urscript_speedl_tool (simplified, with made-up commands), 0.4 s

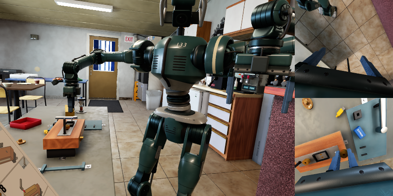R -376 237 885, 0 100 0, -15 0 99, 22. L 277 72 438, 0 100 0, 79 0 -62, 110. Base. Camera 373, 1 17 99, 100 -7 0

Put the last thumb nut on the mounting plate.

right: speedl(in_tool([-0.022, -0.078, -0.011, 0.00, 0.00, -0.87]), a=5)
right: rq_move(253)
left: speedl(in_tool([0.000, 0.000, 0.000, 0.00, 0.00, 0.00]), a=5)
left: rq_move(0)
set_base([0.000, 0.000, 0.000])
